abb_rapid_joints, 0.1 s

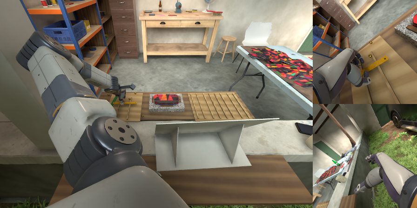R joints -8 33 24 139 -141 58 -92, 496 -313 282, 69 66 -30, 69 -72 -1, 96, tips 15 -12 123, 21 106 124, 4 106 125, -13 107 122, -28 104 102. L joints 49 110 -101 86 51 -18 84, 223 785 36, 0 1 -100, -46 -89 -1, 17, tips 17 -25 106, 17 -69 108, 6 -43 74, -10 -40 66, -21 -39 59. Torso joints 636. Base. Head 62 41. Camera 89 74 618, 35 67 -66, 89 -46 0
T_ROB_R: MoveAbsJ [-8.3,33.1,24.1,138.8,-141.3,57.7,-92.3], vmax, fine, tool0;
T_ROB_R: g_MoveTo 96.0;
T_ROB_R: Set_thumb [14.9,-12.0,123.1];
T_ROB_R: Set_index [21.1,105.6,124.2];
T_ROB_R: Set_middle [3.9,106.3,125.3];
T_ROB_R: Set_ring [-12.5,106.7,121.6];
T_ROB_R: Set_little [-28.1,104.4,102.2];
T_ROB_L: MoveAbsJ [48.7,110.1,-101.3,86.1,50.6,-17.7,84.1], vmax, fine, tool0;
T_ROB_L: g_MoveTo 16.6;
T_ROB_L: Set_thumb [16.8,-24.7,106.3];
T_ROB_L: Set_index [16.9,-69.4,107.6];
T_ROB_L: Set_middle [6.2,-43.2,74.3];
T_ROB_L: Set_ring [-9.6,-39.9,66.4];
T_ROB_L: Set_little [-21.2,-39.0,59.2];
Set_torso [636.3];
Set_base [0.0,0.0,0.0];
Set_head [62.5,41.4];

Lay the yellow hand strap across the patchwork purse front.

T_ROB_L: MoveAbsJ [49.3,108.7,-102.8,85.1,49.7,-17.2,85.3], vmax, fine, tool0;
T_ROB_L: g_MoveTo 16.7;
T_ROB_L: Set_thumb [16.9,-24.5,106.2];
T_ROB_L: Set_index [16.7,-69.3,107.6];
T_ROB_L: Set_middle [6.2,-43.2,74.4];
T_ROB_L: Set_ring [-9.7,-40.1,65.8];
T_ROB_L: Set_little [-20.8,-39.3,59.5];
Set_base [0.1,-0.1,0.0];
